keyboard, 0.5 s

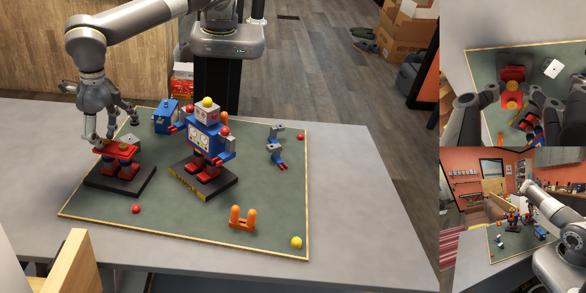R -286 590 800, 1 100 2, 31 -2 95, 25, tips 0 -26 176, 30 114 166, 0 23 179, -30 114 165. Base. Camera 752, 3 60 80, 100 -5 0

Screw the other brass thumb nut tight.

> r2 q50 z8 thumb 0 -1 0 index 0 9 -7 middle 0 2 0 ring 0 10 -7
